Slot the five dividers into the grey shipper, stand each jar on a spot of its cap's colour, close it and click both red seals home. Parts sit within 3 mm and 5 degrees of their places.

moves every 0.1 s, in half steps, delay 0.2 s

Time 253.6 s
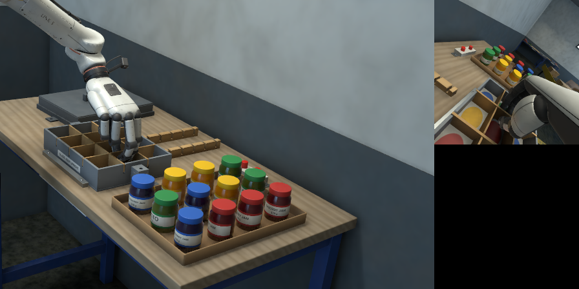C522 R458658611507600494568491428013t521549676i533584678m508583678r486557589l469556579e368546568

Rr500500503l500500502
Rl500500502
R499486498l501500502
R499462498l501500502
R502436496t500493500i501507500m501507500l501499502
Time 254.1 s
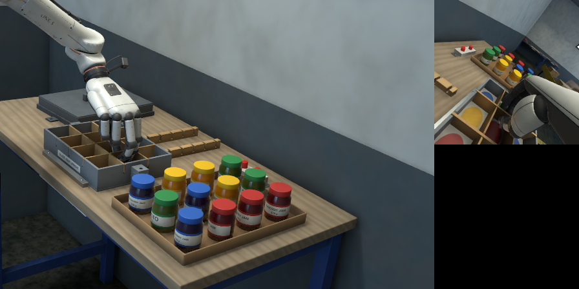C522 R458656611507600494568491428013t521549676i533584678m508583678r486557594l469556583e367546568

R507424490t500488500i501512500m501512500
R523434473500498500500t500484500i500516500m500516500
R542462449500496500500t500483500i500516500m500516500
R562484429501494502500
R569496422501494502500
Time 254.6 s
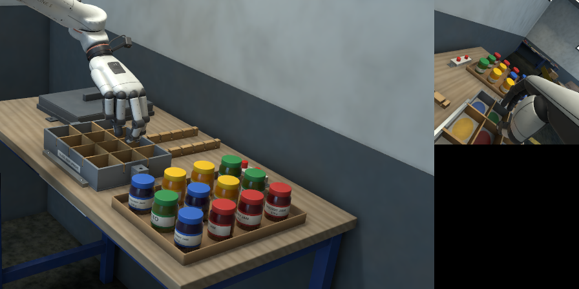C522 R463642605507600495570491429048t521532676i534601678m509601678r486557594l470555585e363544561

R572498419500494500500
R572500419500494500500
R574500418500494500500
R573502416502494499500
R574502418500494497500
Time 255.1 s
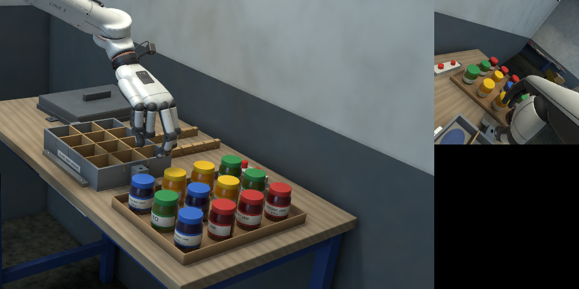C522 R485642582504600496575495434059t521526676i534606677m509606678r486557594l470555585e367544558

R572500419500494497500
R574500418499494498500
R571500418500494500500
R572502419502494499500
R572500419500494497500
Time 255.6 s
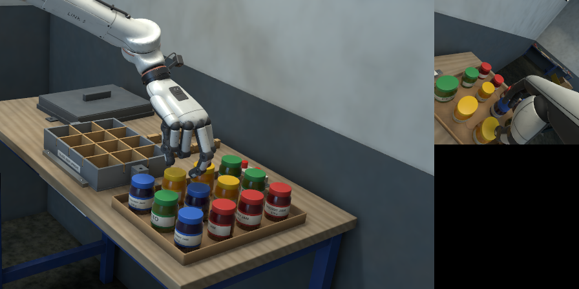C522 R503642562503600497578496438059t521526676i534606677m509606678r486557594l470555585e377547555

R569500422500494497500
R565500427500494497500
R553500441500496497500
R535500459500498497500
R521500477
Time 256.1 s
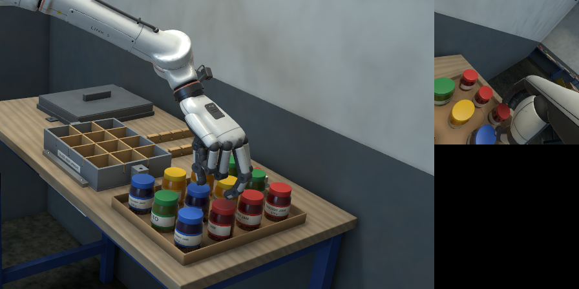C522 R521642542502600499582497443059t521526676i534606677m509606678r486557594l470555585e390552551

R507500490
R502498499499500498500
hold
hold
R497500500
